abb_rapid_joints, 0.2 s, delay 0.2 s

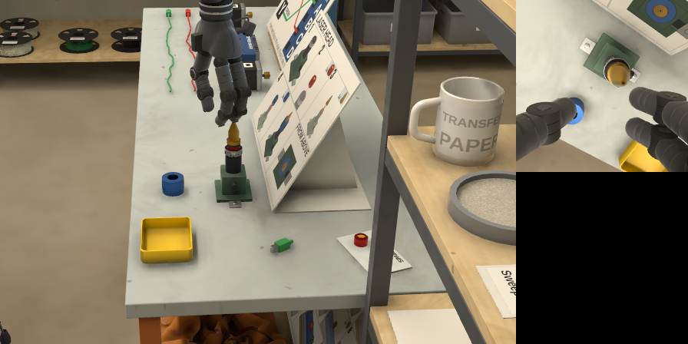R joints 116 54 -121 111 -76 9 -145, 704 -396 181, 1 -2 -100, 31 -95 2, 46, tips 0 -35 177, 15 33 178, -15 33 178. Torso joints 782. Camera 348 -1838 849, 26 84 -48, 96 -28 2
MoveAbsJ [115.6,54.5,-121.4,110.9,-76.2,8.5,-144.8], vmax, fine, tool0;
g_MoveTo 45.6;
Set_thumb [0.0,-34.7,176.6];
Set_index [15.2,33.5,178.2];
Set_middle [-15.2,33.3,178.2];
Set_torso [781.6];

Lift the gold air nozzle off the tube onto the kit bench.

MoveAbsJ [117.7,52.0,-125.4,107.4,-73.8,10.3,-144.0], vmax, fine, tool0;
g_MoveTo 46.3;
Set_thumb [0.0,-35.0,176.5];
Set_index [15.2,32.7,178.2];
Set_middle [-15.2,33.5,178.1];
